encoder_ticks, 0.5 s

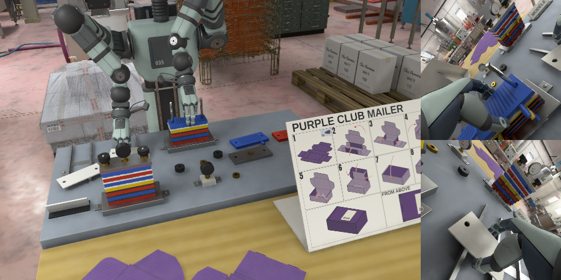R joints 129 24 24 134 42 36 15, 429 -221 20, 0 1 -100, 97 -24 -1, 57, tips 12 5 104, 20 75 105, 5 75 105, -8 34 50. L joints 145 -10 47 125 41 10 36, 422 2 102, 0 -3 -100, -100 -1 0, 53, tips 12 -6 105, 20 -71 105, 6 -72 106, -9 -36 47. Torso joints 669. Base. Camera 1526 -210 648, -84 22 -49, 28 96 -4
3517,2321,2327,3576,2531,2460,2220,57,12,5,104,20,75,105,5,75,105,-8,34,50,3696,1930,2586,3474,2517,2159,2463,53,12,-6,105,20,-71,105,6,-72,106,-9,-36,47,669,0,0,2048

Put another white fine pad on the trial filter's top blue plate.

3608,2326,2344,3584,2547,2369,2216,43,13,14,104,20,69,106,5,71,105,-8,35,48,3694,1929,2585,3474,2517,2159,2462,57,12,-3,105,20,-72,105,6,-74,106,-9,-36,47,669,0,0,2048
